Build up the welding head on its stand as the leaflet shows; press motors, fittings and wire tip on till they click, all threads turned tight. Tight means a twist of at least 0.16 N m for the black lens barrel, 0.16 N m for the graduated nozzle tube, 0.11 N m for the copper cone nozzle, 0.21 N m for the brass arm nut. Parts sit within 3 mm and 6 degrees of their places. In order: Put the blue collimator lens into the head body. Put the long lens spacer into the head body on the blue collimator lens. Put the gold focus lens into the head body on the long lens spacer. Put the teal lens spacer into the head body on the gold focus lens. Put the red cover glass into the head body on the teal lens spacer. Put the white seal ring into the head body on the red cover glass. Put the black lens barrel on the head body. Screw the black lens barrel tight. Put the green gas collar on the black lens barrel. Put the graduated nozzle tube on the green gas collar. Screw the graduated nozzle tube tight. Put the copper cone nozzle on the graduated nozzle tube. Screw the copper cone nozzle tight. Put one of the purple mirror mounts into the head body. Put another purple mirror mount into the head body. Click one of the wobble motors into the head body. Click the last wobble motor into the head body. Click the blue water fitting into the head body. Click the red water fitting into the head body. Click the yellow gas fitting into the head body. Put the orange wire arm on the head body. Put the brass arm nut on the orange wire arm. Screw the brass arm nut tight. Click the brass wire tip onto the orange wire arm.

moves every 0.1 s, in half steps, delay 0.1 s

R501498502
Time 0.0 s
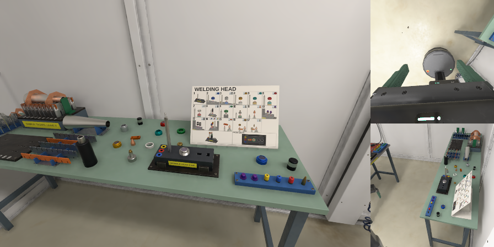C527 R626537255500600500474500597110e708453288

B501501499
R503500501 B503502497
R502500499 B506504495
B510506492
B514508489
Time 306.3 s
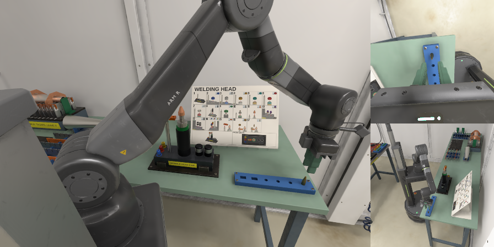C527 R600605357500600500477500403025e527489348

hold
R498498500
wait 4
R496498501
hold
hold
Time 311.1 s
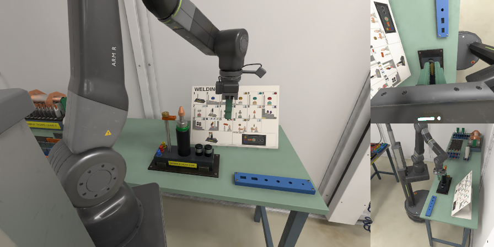C527 R535566387501600500478500403011e472455343

R403454525
R401458525
R401462525
R401470525
R401488525
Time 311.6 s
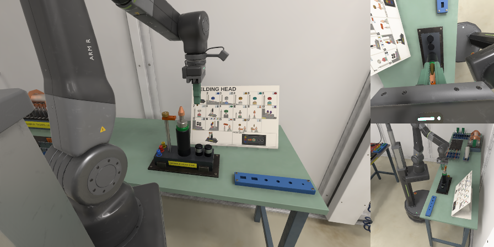C527 R509554395501600500478500403011e457451332

R409512524
R434538519
R461556511
R483550507
R496532501
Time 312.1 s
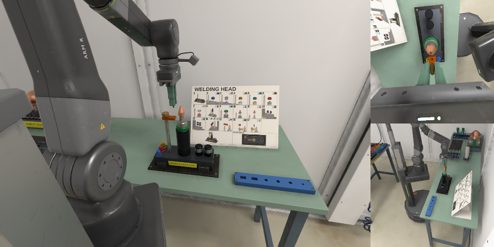C527 R489560400500600500478500402011e453451332

R500514498
hold
hold
R498504500
R498512500
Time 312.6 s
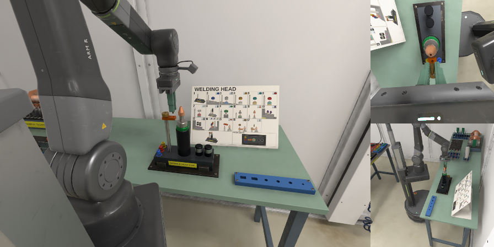C527 R488564401500600500478500403011e454451334

R500516498
R500516498
R498514498
R498512498
R498508500
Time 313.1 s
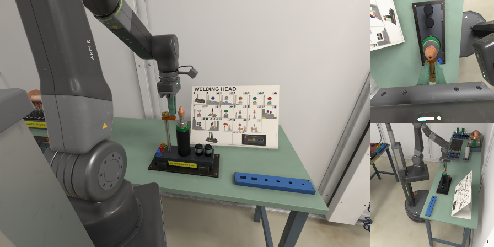C527 R488568400500600500478500403010e454452337

hold
hold
R498508500
R498512500
R498514500
R498516500
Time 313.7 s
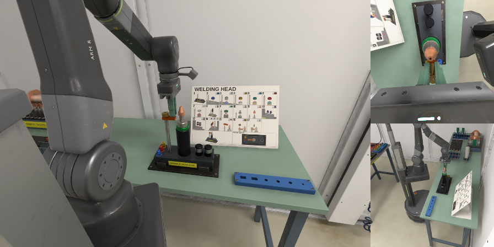C527 R488569400500600500478500402011e454452338

hold
hold
R498502500
R498498500
hold
hold
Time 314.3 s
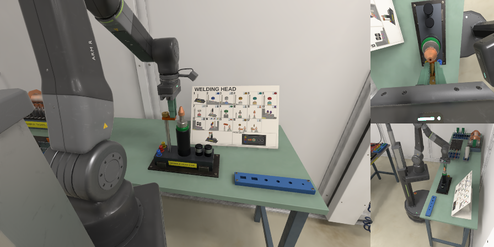C527 R488570400500600500478500403011e455452338

R498498500500500500511
hold
hold
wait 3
R500490498
R500476498
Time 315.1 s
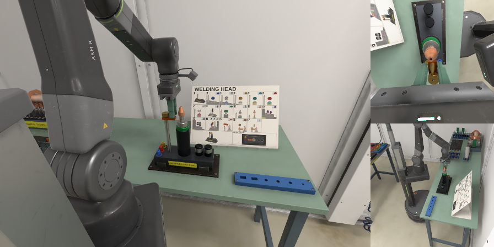C527 R488570401500600500478500402022e455452338

R498462498
R498448498
R499440494500500500540
R497438484500500500540
R492434469500500500540
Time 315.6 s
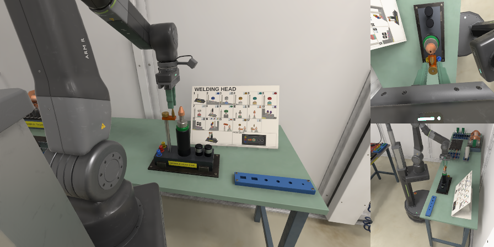C527 R488559400500600500478500402022e453451330

R489426453500500500540
R488426447500500500540
R491434453500500500540
R494452467500500500540
R494470479498500500538
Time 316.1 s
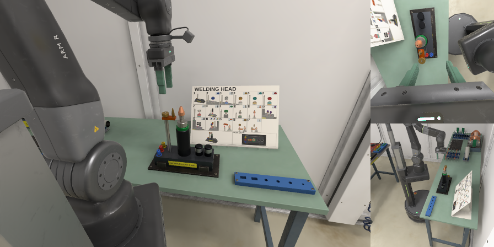C527 R486539389500600501478501402072e447450310

R496484489
hold
hold
hold
hold
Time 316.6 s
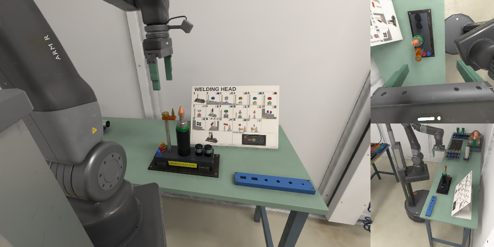C527 R485535386500600500478500402110e446451306

hold
hold
hold
R500500500
hold
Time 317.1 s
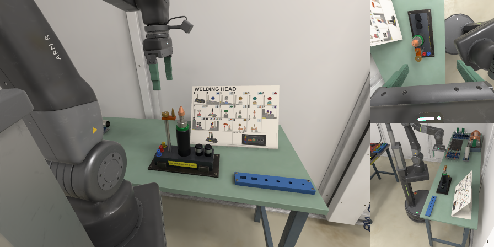C527 R485535386500600500478500402110e446451306

hold
R500500500
